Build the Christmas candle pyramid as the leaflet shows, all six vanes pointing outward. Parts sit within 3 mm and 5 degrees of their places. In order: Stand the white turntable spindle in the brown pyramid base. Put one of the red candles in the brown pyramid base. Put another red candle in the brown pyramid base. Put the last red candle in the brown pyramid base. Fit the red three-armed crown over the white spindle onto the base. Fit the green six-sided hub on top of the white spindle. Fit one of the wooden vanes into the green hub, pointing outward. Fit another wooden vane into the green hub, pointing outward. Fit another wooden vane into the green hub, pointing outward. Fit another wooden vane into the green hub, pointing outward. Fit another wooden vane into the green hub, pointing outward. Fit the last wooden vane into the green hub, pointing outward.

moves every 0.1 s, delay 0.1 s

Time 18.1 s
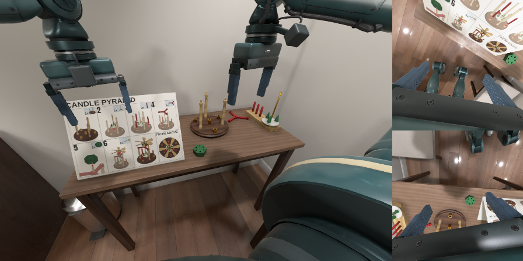C535 R535534334500600500416500446110e597498296 L441542321500600500584500554110e415499251 E468534

hold
R500498500 L500498500
R500494500e500494500 L500494500e500494500
R500488500e500488500 L500488500e500487500
R500483500e500482500 L500482500e500482500
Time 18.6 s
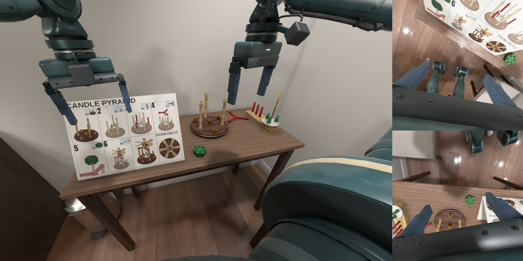C535 R535533334500600500416500446110e597499296 L441542321500600500584500554110e415500251 E468534

R500479500e500479500 L500478500e501480500
R500475500e499478499 L500476500e501479500
R500476500e499479499 L501476500e501479500
R500479500e500480500 L500479500e501480500
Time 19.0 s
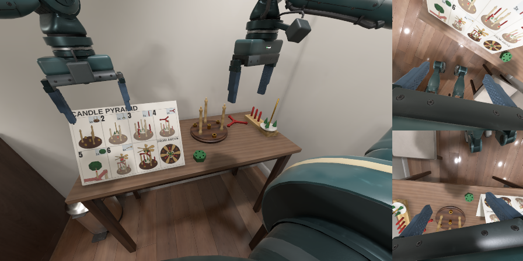C535 R535532334499600500416500446110e597499296 L441541321500600500584500554110e415500251 E468534

R500482500e500481500 L500482500e499481500
R500481500e500481500 L500482500e499481500
R500480500e500480500 L500480500e500480500
R500479500e500479500 L500479500e500479500
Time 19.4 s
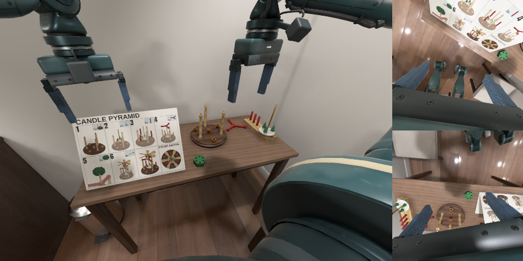C535 R535532334500600500416500446110e597499296 L441541321500600500584500554110e415500251 E468534

R500480500e500479500 L500480500e500479500
R500480500e500480500 L500480500e500480500
R500481500e500481500 L500481500e500481500
R500481500e500481500 L500481500e500481500
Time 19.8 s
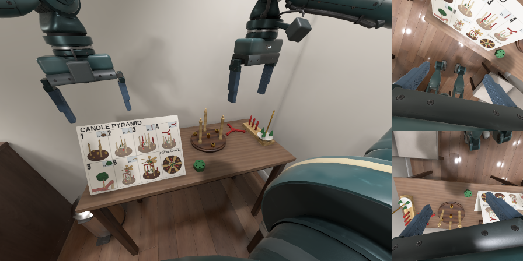C535 R535532334500600500416500446110e597498296 L441540321500600500584500554110e415500251 E468534

R500481500e500481500 L500481500e500481500
R500482500e500481500 L500482500e499481500
R500482500e500481500 L500482500e499481500
R500482500e501481501 L500482500e499481500
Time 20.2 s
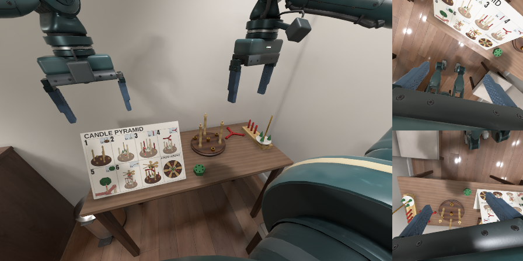C535 R535532334500600500416500446110e597498296 L441541321500600500584500554110e415500251 E468534

R500486500e502483501 L500485500e498481500
R500492500e502488501 L500491500e498487500
R500497500 Le499495500
hold
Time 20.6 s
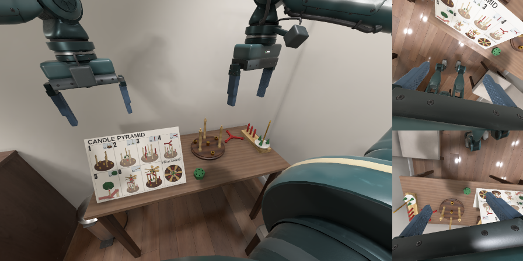C535 R535534334500600500416500446110e597499296 L441543321500600500584500554110e414499251 E468534

hold
hold
hold
B501499499
B505496497
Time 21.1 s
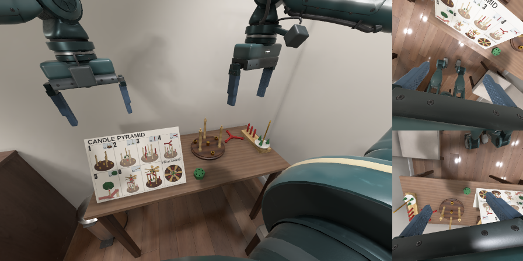C535 R535534334500600500416500446110e597498296 L441543321500600500584500554110e414499251 E468534

B513491492
B521485487
B528480482
B534475479
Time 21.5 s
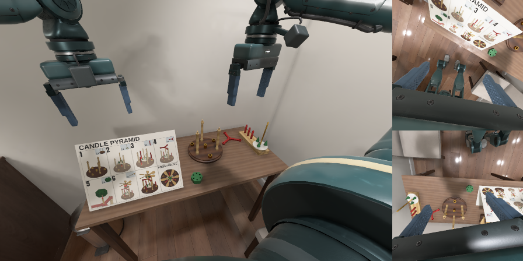C535 R535534334500600500416500446110e597498295 L441542321500600501584500554110e414499249 E468534

B540471475
B544467472
B547465470
B549464470
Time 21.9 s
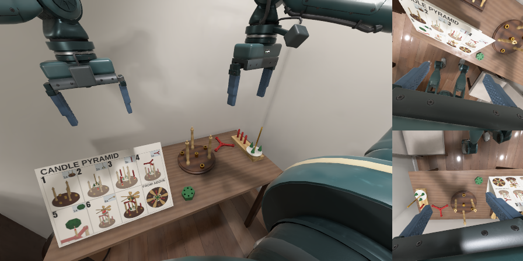C535 R535534334500600500416500446110e596498294 L441542321500600500584500554110e414499247 E468534

B549463469
B548464469
B546465470
B542468473
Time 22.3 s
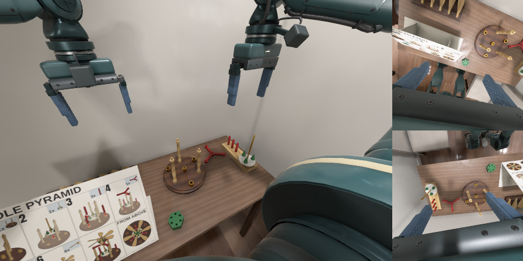C535 R535534334500600500416500446110e596498294 L441543321500600500584500554110e414499247 E468534

B538472476
B533476480
B527481483
B519486488
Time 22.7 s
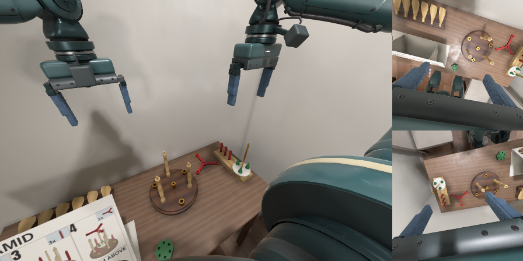C535 R535534334500600500416500446110e597498294 L441543321500600500584500554110e414499249 E468534

B512492493
hold
hold
hold
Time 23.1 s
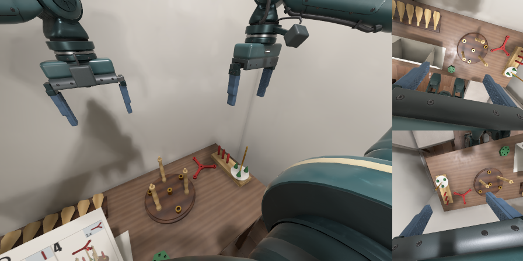C535 R535534334500600500416500446110e597498296 L441543321500600500584500554110e414499251 E468534

hold
hold
hold
hold
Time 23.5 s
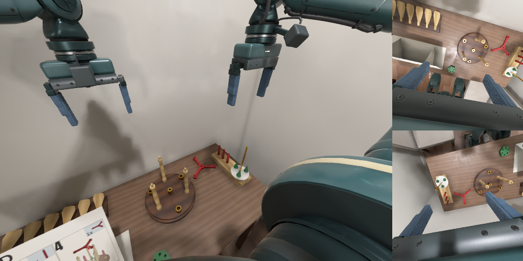C535 R535534334500600500416500446110e597498296 L441542321500600500584500554110e414499251 E468534

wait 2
E510505
E535519
E564534
E585545
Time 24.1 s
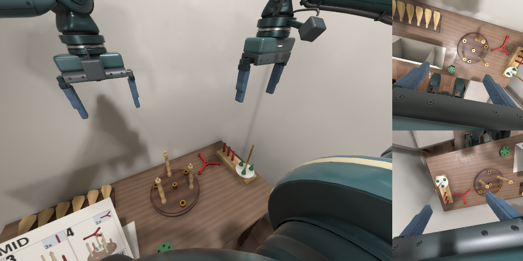C537 R544533331500600500412500453110e603497288 L449541326500600500588500547110e417498258 E472537

E585545
E564534
hold
hold
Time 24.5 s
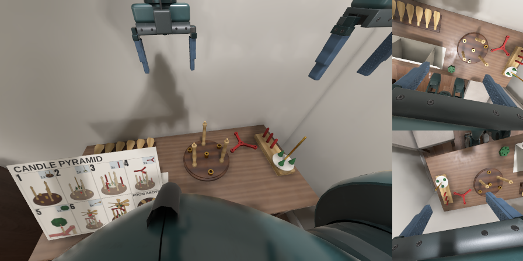C548 R576529313500600500401500484110e618493253 L485537339500600500599500515110e432494286 E491547

hold
hold
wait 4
R503500500500501500500
R507501500501503500500
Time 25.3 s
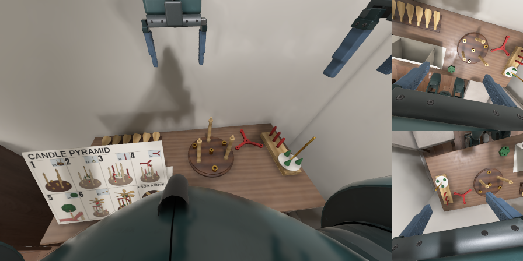C549 R579528310500600500401500487110e619492250 L488537339500600500599500512110e434493288 E493548

R511502500501504501500e504504493
R516502500501506501500e505505490
R519503499502508501500e506508489
R522506499502508501500e508510488
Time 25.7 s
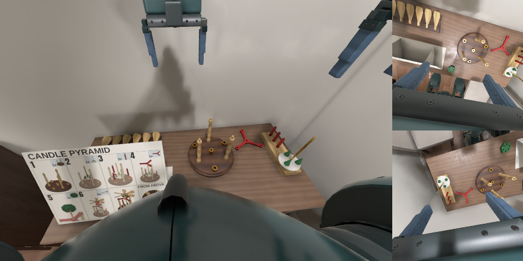C549 R584529310499600502400499493110e620494247 L488537339500600500599500512110e434493288 E493548

R525508498502509501500e509512487
R527510498502511502500e509515487
R528513498501511502500e510518487
R528515498501511502500e510519488
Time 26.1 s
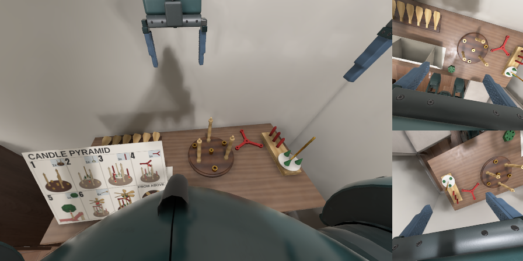C549 R594532310496600505400496508110e624500241 L488537339500600500599500512110e434493288 E493548

R527518497501511503500e510522489
R525521497500510503500e509523491
R523524499499509503500e509524494
R520527501499509503500e508525497
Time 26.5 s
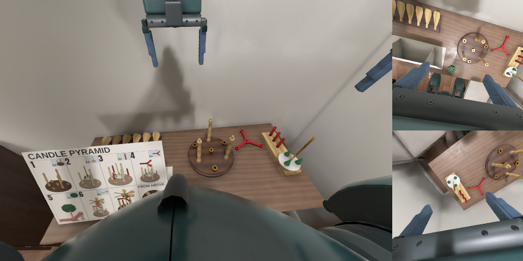C549 R606540309492599507403491524110e629510237 L488537339500600500599500512110e434493288 E493548

R516528502499508503500e507525500
R512529504498507502500e507527502
R508529506498505501500e506526506
R504528507498504501500e504523509
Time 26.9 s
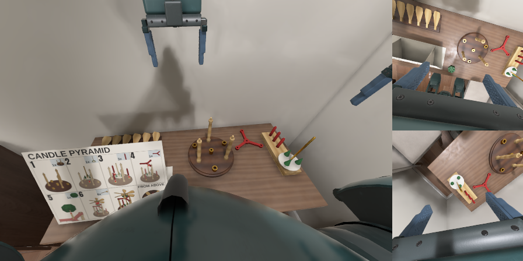C549 R614553310488599507408486536110e632522236 L488537339500600500599500512110e434493288 E493548

R501526509497503500500e503520511
R499524510e502517514
R497522511498501499500e502516513
R496519511498501498500e501513515
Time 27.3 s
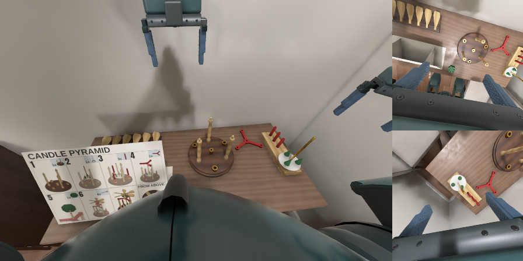C549 R615564314487599504409487540110e634531241 L488537339500600500599500512110e434493288 E493548

R496516511498500497500e500509515
R496514511499499496500e500507514
R496511511499499496500e500505514
R496508510499499496500e499503513
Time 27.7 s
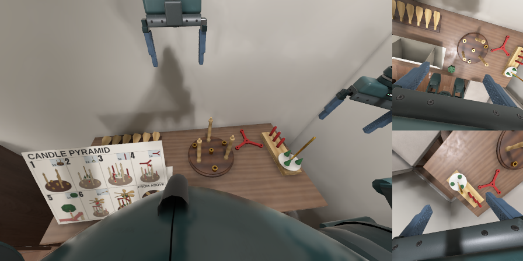C549 R613572319492600501409492541110e634535248 L488536339500600500599500512110e434493288 E493548

R497507509500500496500e499502511
R498505507500500496500
R498503506500499497500
R499502504500499498500
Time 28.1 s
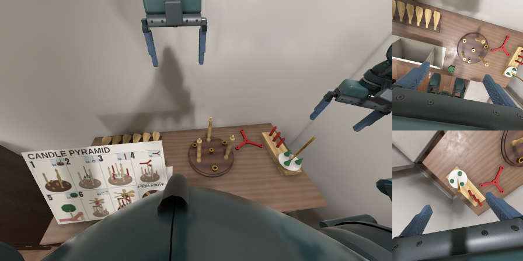C549 R612575323498600500409498540110e633536253 L488536339500600500599500512110e434493288 E493548

R499502503
R499501502500500499500
R500500500
hold
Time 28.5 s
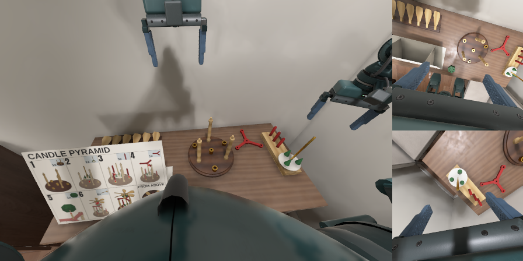C549 R611576324500600500408500540110e632537255 L488536339500600500599500512110e434493288 E493548

hold
hold
R500501500500500500496 L492503500
R500503500500500500483 L482507499
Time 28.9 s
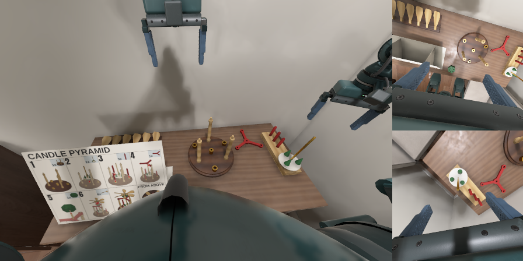C549 R611576324500600500408500540110e632537255 L488536339500600500599500512110e434493288 E493548

R499506500 L468512498
R499509500500500500482 L456516497
R500510500 L449518496e456506488
R500510500500500500482 L447519496e457507486
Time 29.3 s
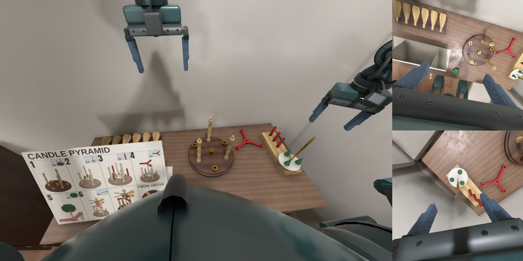C549 R611578324500600500408500540084e632537254 L475541338500600501599500512110e421495286 E493548

R500510500 L447519496e458510485
R500510500500500500482 L447520497e461512484
R500510500 L447520497e464514483
R500510500500500500483 L447520496e466515482
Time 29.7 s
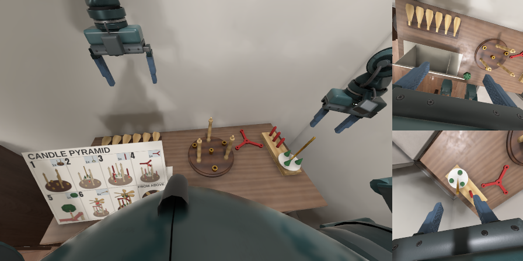C549 R611583324500600500408500540057e633537254 L452550337500600501599500512110e403500279 E493548

R500510500 L446520496e469515480
R500509500500500500492 L447519496e472515480
R500507500 L449518497499500500500e476515482
R500504500 L453517497e480514483
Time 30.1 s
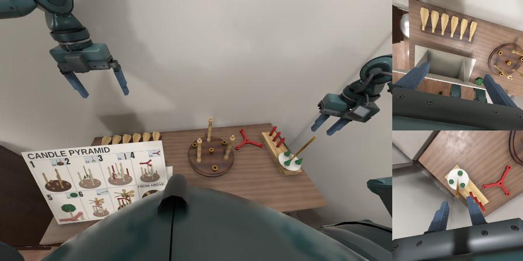C549 R611587324500600500408500540036e633537253 L428559335500600501599500512110e388506270 E493548

L464514498e486511487
R500500500 L478508499e491507491
L490503500e496502496
L497501500
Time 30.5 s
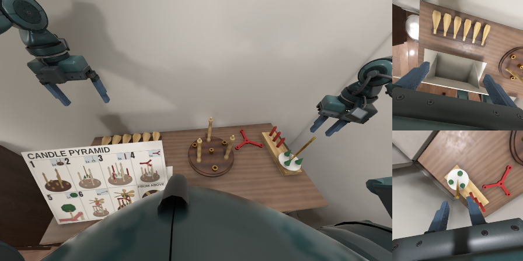C549 R611588324500600500408500540036e633537253 L412565334500600500599500512110e382511265 E493548

hold
hold
R500506499500500501500
R499514499500500501490
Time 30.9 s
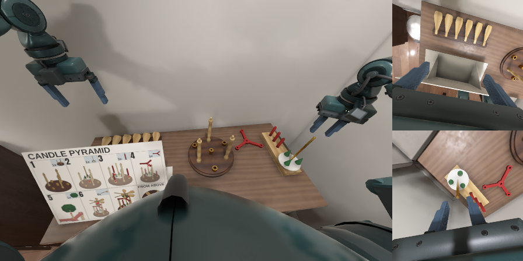C549 R611588324500600500408500540036e633537253 L411565334500600500599500512110e381511264 E493548

R499522499
R499526499500500500486
R500521499
R500513500
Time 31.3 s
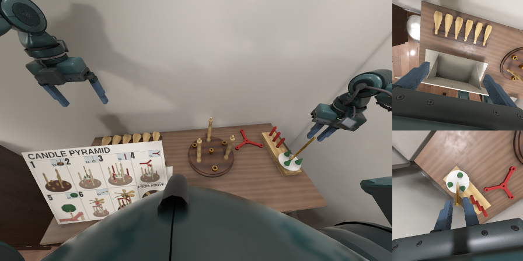C549 R611597324499600500408499540021e633538253 L411565334500600500599500512110e381511264 E493548

R500506500
R500502500
hold
R500500500500500500478
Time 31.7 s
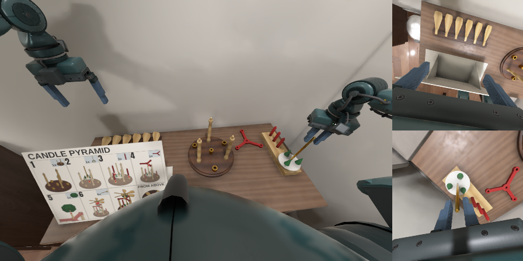C549 R611601324499600500408499540021e633538253 L411565334500600500599500512110e382511264 E493548

hold
hold
hold
hold
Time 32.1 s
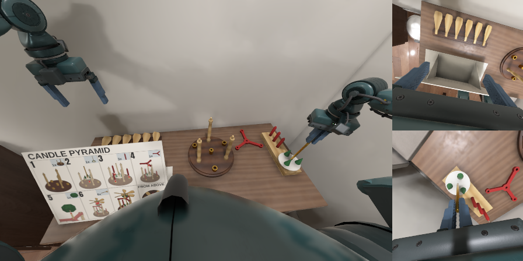C549 R611601324499600500408500540007e633538253 L411565334500600500599500512110e382511264 E493548

hold
R500496500
R500491500
R500483500
R498476502
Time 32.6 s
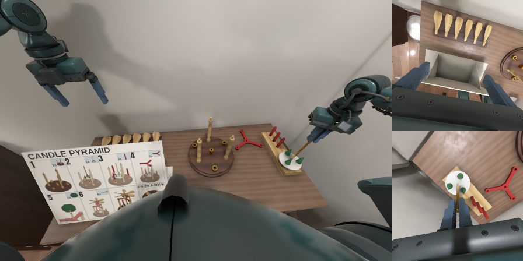C549 R611598324499600500408499540007e633538253 L411565334500600500599500512110e381511264 E493548

R484467509500497500500
R469462517500495500500
R458464523500493500500
R454469526500492500500
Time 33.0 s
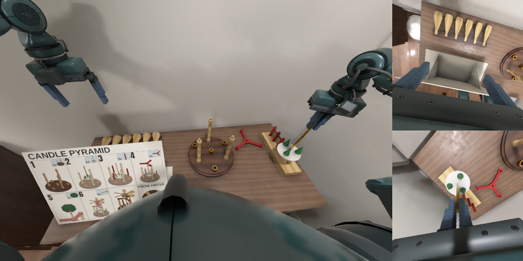C549 R601583329500600500406500535007e631539259 L411565334500600500599500512110e381511265 E493548

R452473526501492500500
R450475525501492501500e476498547
R448475521500491501500e473493545
R447474516500491500500e472485539 Le500500500
